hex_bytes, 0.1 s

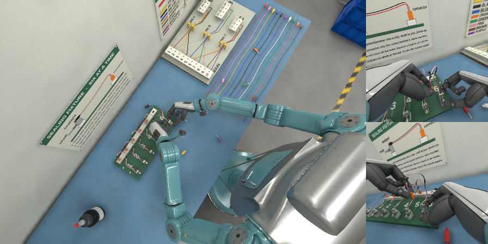R -57 1093 228, -54 49 -68, -79 -2 61, 8, tips 15 30 124, 15 62 125, 7 45 62. L -89 1040 204, 24 87 44, 86 1 -51, 0, tips 15 -37 124, 16 -54 125, 7 -45 64. Base. Camera 1139, 0 98 20, 100 0 0

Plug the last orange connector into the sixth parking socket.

800800800800800800FFF800800800800800800800800800800800800800800800FF5800800800800800800800800800800800800
